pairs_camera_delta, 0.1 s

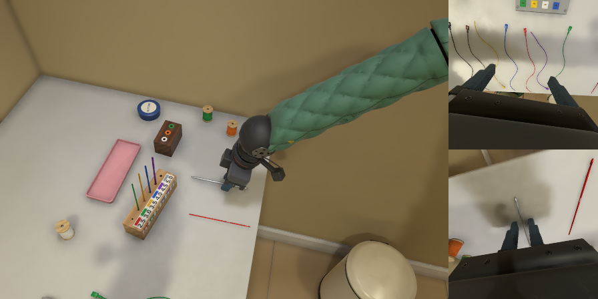R 8 82 864, -32 52 79, -20 78 -60, 21. L -190 329 450, -7 60 80, 37 -73 58, 110. Camera 753, 7 -60 -80

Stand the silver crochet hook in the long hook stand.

R: position x=+0 y=+0 z=+0 rotation rx=+0.2 ry=-0.1 rz=+0.1 grip=-21 | L: position x=+0 y=+0 z=+0 rotation rx=+0.0 ry=+0.1 rz=+0.0
